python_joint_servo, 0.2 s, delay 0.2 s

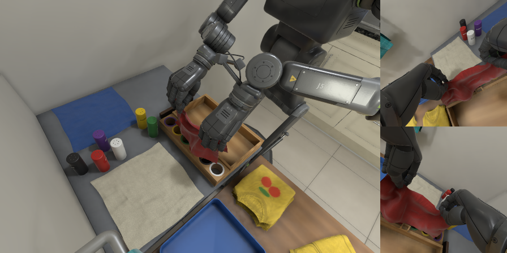R joints 39 2 -51 91 0 -74 46, 532 67 170, 22 11 -97, 96 17 23, 0, tips 18 53 119, 23 60 126, 4 54 124, -13 53 122, -28 54 109. L joints 71 46 -82 101 50 -72 70, 514 206 171, -12 -8 -99, -97 -18 14, 0, tips 18 -49 120, 23 -61 126, 4 -56 124, -12 -54 122, -27 -55 109. Torso joints 398. Base. Camera 755 425 608, -37 -50 -78, -86 50 8
right.servo_j([0.686, 0.041, -0.888, 1.590, 0.003, -1.298, 0.805])
right.gripper.move(0.000)
right.move_thumb(0.018, 0.053, 0.119)
right.move_index(0.023, 0.060, 0.126)
right.move_middle(0.004, 0.054, 0.124)
right.move_ring(-0.013, 0.053, 0.122)
right.move_little(-0.028, 0.054, 0.109)
left.servo_j([1.240, 0.811, -1.437, 1.756, 0.869, -1.257, 1.226])
left.gripper.move(0.000)
left.move_thumb(0.018, -0.049, 0.120)
left.move_index(0.023, -0.061, 0.126)
left.move_middle(0.004, -0.056, 0.124)
left.move_ring(-0.012, -0.054, 0.122)
left.move_little(-0.027, -0.055, 0.109)
torso.move(0.398)
base.move(0.000, 0.000, 0.000)

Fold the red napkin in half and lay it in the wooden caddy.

right.servo_j([0.652, 0.051, -0.920, 1.529, -0.027, -1.210, 0.840])
right.move_thumb(0.019, 0.070, 0.109)
right.move_index(0.020, 0.041, 0.118)
right.move_middle(0.004, 0.048, 0.121)
left.servo_j([1.175, 0.797, -1.456, 1.718, 0.805, -1.193, 1.244])
left.move_thumb(0.019, -0.068, 0.109)
left.move_index(0.020, -0.041, 0.118)
left.move_middle(0.004, -0.051, 0.121)
